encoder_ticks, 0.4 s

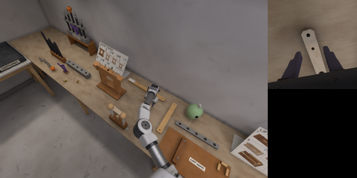R joints -72 94 107 60 78 77 10, 721 444 92, 0 -1 -100, 7 -100 1, 50. Torso joints 674. Base. Camera 152 254 1050, 51 34 -79, 60 -80 5
1233,3114,3264,2734,2932,2928,2157,50,674,0,0,2048

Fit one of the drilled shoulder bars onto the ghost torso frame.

1241,3105,3268,2708,2934,2923,2137,50,674,0,0,2048
